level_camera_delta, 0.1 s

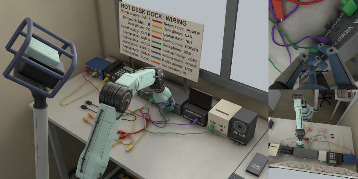R 96 1134 1409, 26 95 16, 65 -30 70, 21, tips 0 29 102, 12 1 146, -15 2 147. Base. Camera 1179, -4 58 81, 100 7 0

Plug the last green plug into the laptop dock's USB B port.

R502500501501497499485t500500500i479501491m521500491
